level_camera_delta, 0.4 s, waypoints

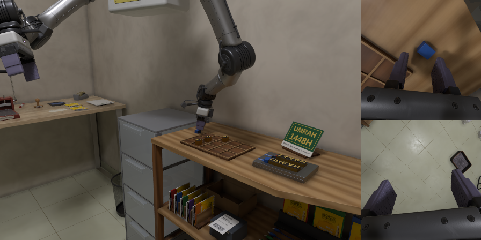R -441 57 733, 29 94 -19, 15 -24 -96, 94. L 100 356 1228, -14 98 15, 24 -11 97, 42. Camera 1260, 0 26 97, 100 0 0

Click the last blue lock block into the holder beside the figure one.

R500500500500500500500 L496501506487564503500
